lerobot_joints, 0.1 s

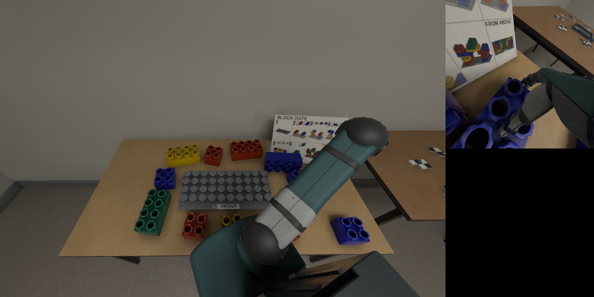R joints 76 50 100 2 32, 230 -557 71, 29 16 -94, -20 -95 -22, 96, tips 15 -12 123, 21 106 124, 4 106 125. Torso joints 627. Base. Camera 11 140 856, 60 -27 -75, -41 -91 0
{"j1.pos": 76.0, "j2.pos": 50.2, "j3.pos": 100.2, "j4.pos": 2.2, "j5.pos": 32.4, "grip.pos": 100, "thumb_x.pos": 15.0, "thumb_y.pos": -12.1, "thumb_z.pos": 122.9, "index_x.pos": 21.0, "index_y.pos": 105.7, "index_z.pos": 123.9, "middle_x.pos": 3.8, "middle_y.pos": 106.1, "middle_z.pos": 125.3, "t1.pos": 626.6, "forward.pos": 0.0, "left.pos": 0.0, "turn_left.pos": 0.0}

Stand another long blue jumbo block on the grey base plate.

{"j1.pos": 76.1, "j2.pos": 50.4, "j3.pos": 100.3, "j4.pos": 1.8, "j5.pos": 32.4, "grip.pos": 100, "thumb_x.pos": 15.1, "thumb_y.pos": -12.1, "thumb_z.pos": 123.2, "index_x.pos": 21.0, "index_y.pos": 105.7, "index_z.pos": 123.8, "middle_x.pos": 3.8, "middle_y.pos": 106.3, "middle_z.pos": 125.2, "t1.pos": 626.6, "forward.pos": 0.1, "left.pos": 0.0, "turn_left.pos": 0.0}
